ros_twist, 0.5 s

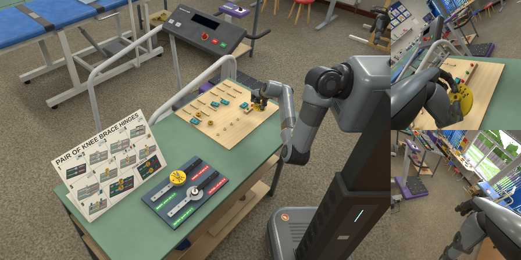R 472 -154 475, 0 -1 -100, 94 -34 0, 96, tips 17 -13 122, 29 106 123, 6 107 125, -18 107 121. L 419 332 108, 1 0 -100, -96 -28 -1, 7, tips 17 -28 108, 25 -60 110, 6 -45 65, -13 -42 58. Base. Camera -823 680 1142, 72 -1 -70, -1 -100 0

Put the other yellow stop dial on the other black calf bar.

right_twist: {linear: {x: 0.000, y: 0.000, z: 0.000}, angular: {x: 0.00, y: 0.00, z: 0.00}}
right_gripper: {position: 0.096}
right_thumb: {thumb_x: 0.000, thumb_y: 0.000, thumb_z: 0.000}
right_index: {index_x: 0.000, index_y: 0.000, index_z: 0.000}
right_middle: {middle_x: 0.000, middle_y: 0.000, middle_z: 0.000}
right_ring: {ring_x: 0.000, ring_y: 0.000, ring_z: 0.000}
left_twist: {linear: {x: -0.226, y: 0.155, z: 0.001}, angular: {x: 0.00, y: 0.00, z: 0.81}}
left_gripper: {position: 0.000}
left_thumb: {thumb_x: 0.000, thumb_y: -0.004, thumb_z: -0.002}
left_index: {index_x: -0.002, index_y: 0.007, index_z: -0.004}
left_middle: {middle_x: 0.000, middle_y: 0.000, middle_z: -0.002}
left_ring: {ring_x: 0.000, ring_y: -0.002, ring_z: -0.001}
cmd_vel: {linear: {x: 0.000, y: 0.000}, angular: {z: 0.000}}
